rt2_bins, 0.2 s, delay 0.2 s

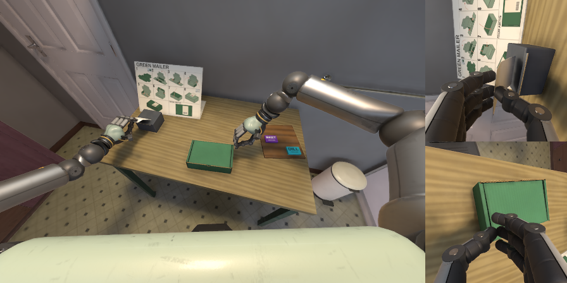R 502 -129 937, -16 51 -84, 24 85 47, 0, tips 0 -7 144, 23 3 146, 0 7 147, -23 4 146. L 644 393 945, 94 -25 -22, -21 6 -98, 0, tips 0 6 142, 23 -9 147, 0 -7 145, -23 -9 146. Base. Camera 129 -1 1460, 59 -2 -80, -3 -100 0

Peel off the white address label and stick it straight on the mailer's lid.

0 128 128 128 128 128 128 255 128 128 128 128 128 128 128 128 128 128 128 128 113 115 129 128 125 130 255 128 128 128 128 128 128 128 128 128 128 128 128 128 128 128
